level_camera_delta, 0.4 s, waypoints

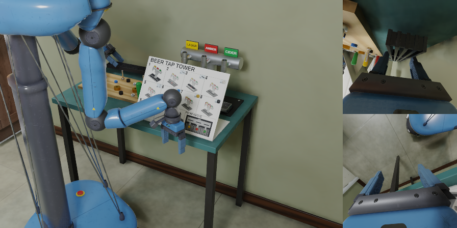R 3 943 1359, 2 100 0, -65 1 76, 94. L -321 911 2185, 71 62 -32, 41 0 91, 57. Base. Camera 969, 0 50 86, 100 1 0

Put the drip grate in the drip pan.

R500500499500500500500 L586423401500507499490 B500500500
